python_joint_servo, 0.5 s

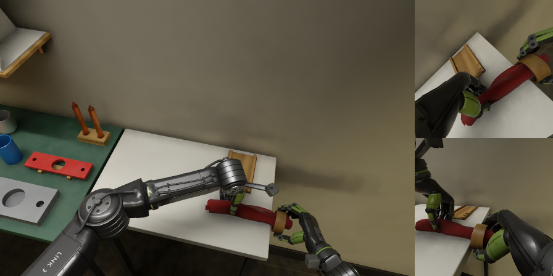R joints 97 70 -124 101 -120 -10 -111, 547 -258 858, 27 70 -66, 93 -3 35, 56, tips 15 11 124, 21 82 126, 4 82 126, -13 74 121, -27 76 109. L joints 89 -8 -84 52 70 -83 58, 552 -117 868, -32 -2 -95, -95 6 32, 13, tips 15 -32 124, 21 -59 125, 4 -60 125, -13 -54 122, -28 -57 109. Torso joints 314. Base. Camera 127 -118 1666, 63 14 -76, 26 -97 3
right.servo_j([1.697, 1.229, -2.163, 1.755, -2.088, -0.170, -1.936])
right.gripper.move(0.056)
right.move_thumb(0.015, 0.011, 0.124)
right.move_index(0.021, 0.082, 0.126)
right.move_middle(0.004, 0.082, 0.126)
right.move_ring(-0.013, 0.074, 0.121)
right.move_little(-0.027, 0.076, 0.109)
left.servo_j([1.547, -0.146, -1.459, 0.912, 1.225, -1.441, 1.016])
left.gripper.move(0.013)
left.move_thumb(0.015, -0.032, 0.124)
left.move_index(0.021, -0.059, 0.125)
left.move_middle(0.004, -0.060, 0.125)
left.move_ring(-0.013, -0.054, 0.122)
left.move_little(-0.028, -0.057, 0.109)
torso.move(0.314)
base.move(0.000, 0.000, 0.000)

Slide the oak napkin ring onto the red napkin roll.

right.servo_j([1.751, 1.221, -2.202, 1.754, -2.117, -0.166, -1.885])
right.gripper.move(0.041)
right.move_thumb(0.016, 0.033, 0.121)
right.move_index(0.020, 0.069, 0.124)
right.move_middle(0.005, 0.072, 0.124)
right.move_little(-0.027, 0.077, 0.109)
left.servo_j([1.551, -0.221, -1.453, 0.810, 1.221, -1.434, 0.991])
left.move_index(0.021, -0.060, 0.126)
left.move_little(-0.028, -0.058, 0.109)
